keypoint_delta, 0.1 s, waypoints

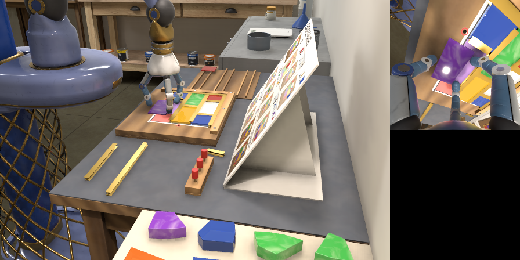R -94 403 983, -1 100 0, 97 1 -25, 71, tips 0 -48 147, 35 22 147, -34 22 147. Base. Camera 435, -1 45 89, 100 2 0

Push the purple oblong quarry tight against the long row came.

R491490489492499494504501510t500500500i502501500m499501500 B500500500
